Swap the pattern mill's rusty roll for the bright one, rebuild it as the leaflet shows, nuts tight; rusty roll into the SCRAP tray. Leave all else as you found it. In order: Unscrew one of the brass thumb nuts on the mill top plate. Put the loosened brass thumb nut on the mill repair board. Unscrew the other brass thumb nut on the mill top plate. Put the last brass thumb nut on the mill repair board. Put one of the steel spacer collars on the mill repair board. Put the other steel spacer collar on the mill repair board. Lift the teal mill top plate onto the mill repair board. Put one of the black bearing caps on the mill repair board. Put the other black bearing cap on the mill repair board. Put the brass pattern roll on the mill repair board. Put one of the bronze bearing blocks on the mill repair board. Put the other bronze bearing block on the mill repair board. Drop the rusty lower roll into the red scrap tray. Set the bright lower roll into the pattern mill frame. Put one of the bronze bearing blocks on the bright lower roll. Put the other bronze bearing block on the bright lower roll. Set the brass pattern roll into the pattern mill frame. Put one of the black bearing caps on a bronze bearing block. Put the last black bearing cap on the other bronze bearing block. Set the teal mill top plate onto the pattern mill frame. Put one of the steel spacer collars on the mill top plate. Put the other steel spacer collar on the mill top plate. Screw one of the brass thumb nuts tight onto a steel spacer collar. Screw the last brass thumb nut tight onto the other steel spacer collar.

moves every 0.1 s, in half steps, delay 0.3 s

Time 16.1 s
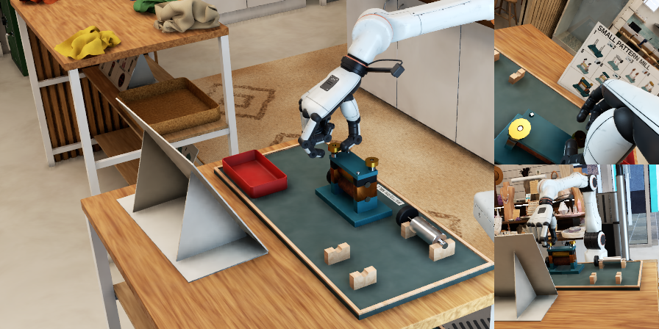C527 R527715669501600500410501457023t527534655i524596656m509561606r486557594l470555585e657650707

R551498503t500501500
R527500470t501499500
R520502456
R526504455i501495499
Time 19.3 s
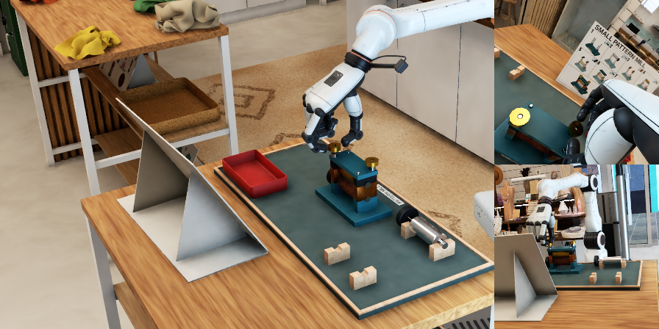C527 R530714672500600500410500457020t524538654i524596656m509561606r486557594l470555585e660650708

Rm500501500
Rt500502500i500501500
Rt500503500i500501500
Rt500503500
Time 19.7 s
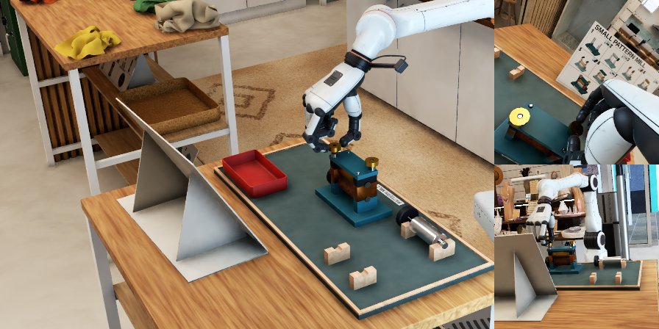C527 R530714672500600500410500457012t524543654i524591657m509561606r486557594l470555585e660650708

Rt500499500
Rt500500499i500497499m500500498r499500499l500500499
Rt501503499i501494498m500499495r500500496l500500496
Rt501505498i501494497r500500496l501500496
Ri501495498m500500495r500500496l501501496
Ri501495498m500500495r500500496l501501496
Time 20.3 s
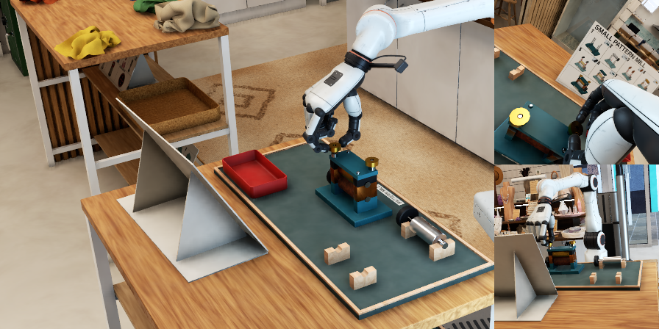C527 R530714672500600500410500457011t524544654i525591657m509562604r486557593l470556584e660650708

Rt500505499r500501496
Rm500500496r500501496l500501497
R501496502m500500496r500501496l500501497
R501472502t501504498m500500496r499501496l500501497
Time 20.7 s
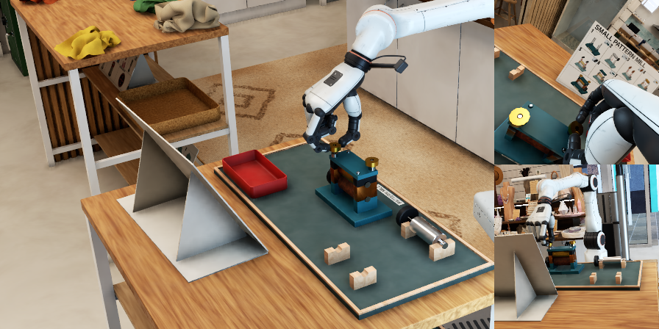C527 R530714672500600500410500457009t525545654i525590656m509561597r486557587l470556578e660650708

R492450497t501505498i501494499m500501496r499501497l500501497
R462450479
R427472459m500502498r500502498l500501498
R412504451
